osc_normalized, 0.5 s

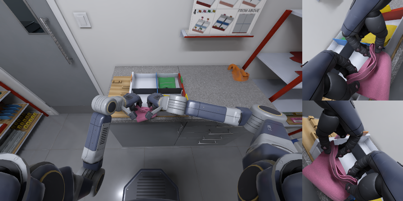R 461 -7 115, 13 8 -99, 84 52 15, 2, tips 15 38 124, 23 55 125, 6 54 125, -10 43 56, -22 41 51. L 460 80 115, 12 -9 -99, -84 53 -15, 1, tips 16 -40 123, 24 -58 125, 5 -55 124, -11 -43 56, -22 -42 51. Base. Head 0 52. Camera 108 0 637, 61 0 -79, 0 -100 0

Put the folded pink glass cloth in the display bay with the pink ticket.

[0.224, 0.002, -0.060, 0.015, -0.019, 0.000, 1.00, 0.000, 0.000, 0.000, 0.000, 0.000, 0.000, 0.000, 0.000, 0.000, 0.000, 0.000, 0.000, 0.000, 0.000, 0.000, 0.222, -0.001, -0.064, -0.006, -0.029, -0.003, 1.00, 0.000, 0.000, 0.000, 0.000, 0.000, 0.000, 0.000, 0.000, 0.000, 0.000, 0.000, 0.000, 0.000, 0.000, 0.000, 0.000, 0.000, 0.000, 0.000, 0.000]
